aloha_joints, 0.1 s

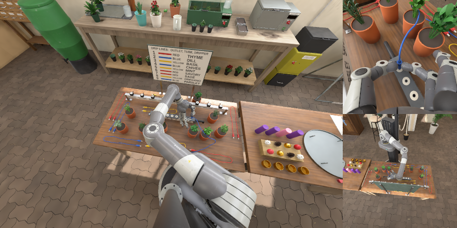R joints -90 103 -80 73 21 112 170, 453 313 70, -2 -70 -71, -99 9 -6, 6, tips 0 -17 158, 30 93 176, 0 13 161, -30 93 177. Torso joints 815. Base. Head 35 61. Camera -7 194 926, 40 28 -87, 57 -82 0
[-1.563, 1.800, -1.388, 1.268, 0.363, 1.950, 2.963, 0.04, 0.000, -0.017, 0.158, 0.030, 0.093, 0.176, 0.000, 0.013, 0.161, -0.030, 0.093, 0.177, 0.815, 0.000, 0.000, 0.000, 0.612, 1.061]

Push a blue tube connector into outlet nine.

[-1.559, 1.803, -1.389, 1.251, 0.359, 1.958, 2.970, 0.00, 0.000, -0.012, 0.155, 0.030, 0.094, 0.176, 0.000, 0.006, 0.159, -0.030, 0.094, 0.176, 0.815, 0.000, 0.000, 0.000, 0.612, 1.061]
